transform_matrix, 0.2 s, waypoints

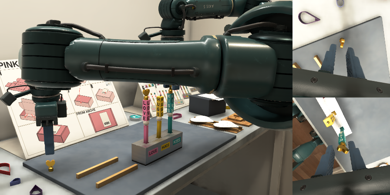R 420 -44 206, 0 0 -100, 97 -25 0, 29. L 556 272 76, 1 -1 -100, 83 -56 1, 21. Base. Camera -101 686 370, 63 -75 -22, -76 -65 1
right matrix: 0.254 0.967 -0.001 0.420 0.967 -0.254 -0.005 -0.044 -0.005 0.000 -1.000 0.206; gripper: 0.029
left matrix: 0.561 0.828 0.008 0.556 0.828 -0.561 -0.013 0.272 -0.007 0.014 -1.000 0.076; gripper: 0.021
base: 0.000 0.000 0.000

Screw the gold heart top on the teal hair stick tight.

right matrix: -0.204 0.979 -0.006 0.421 0.979 0.204 0.000 -0.044 0.001 -0.006 -1.000 0.206
left matrix: 0.561 0.828 0.007 0.556 0.828 -0.561 -0.013 0.272 -0.007 0.013 -1.000 0.076
